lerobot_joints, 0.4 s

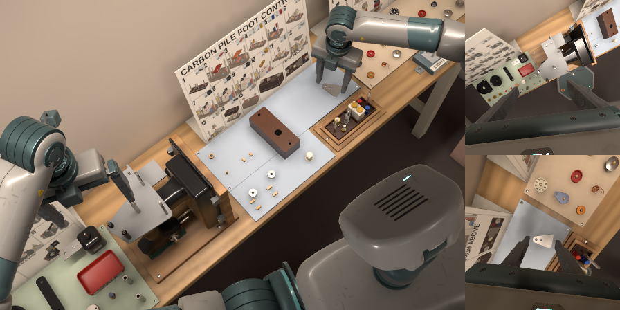R joints 82 36 -89 89 -97 86 -77, 662 -211 29, 0 0 -100, -76 -65 0, 68. L joints 162 74 -122 117 -55 115 -134, 361 451 400, 0 0 -100, 0 -100 0, 128. Torso joints 620. Base. Camera -54 238 1260, 44 -7 -90, -33 -94 -9
{"right_j1.pos": 81.9, "right_j2.pos": 35.8, "right_j3.pos": -89.1, "right_j4.pos": 89.2, "right_j5.pos": -96.6, "right_j6.pos": 85.9, "right_j7.pos": -77.3, "right_grip.pos": 53, "left_j1.pos": 162.1, "left_j2.pos": 74.0, "left_j3.pos": -121.8, "left_j4.pos": 117.2, "left_j5.pos": -55.4, "left_j6.pos": 115.2, "left_j7.pos": -134.2, "left_grip.pos": 100, "t1.pos": 620.3, "forward.pos": 0.0, "left.pos": 0.0, "turn_left.pos": 0.0}

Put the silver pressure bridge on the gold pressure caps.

{"right_j1.pos": 81.5, "right_j2.pos": 35.7, "right_j3.pos": -89.3, "right_j4.pos": 89.0, "right_j5.pos": -96.9, "right_j6.pos": 85.5, "right_j7.pos": -77.3, "right_grip.pos": 53, "left_j1.pos": 162.1, "left_j2.pos": 74.0, "left_j3.pos": -121.8, "left_j4.pos": 117.2, "left_j5.pos": -55.4, "left_j6.pos": 115.2, "left_j7.pos": -134.2, "left_grip.pos": 100, "t1.pos": 620.2, "forward.pos": 0.0, "left.pos": 0.0, "turn_left.pos": 0.0}
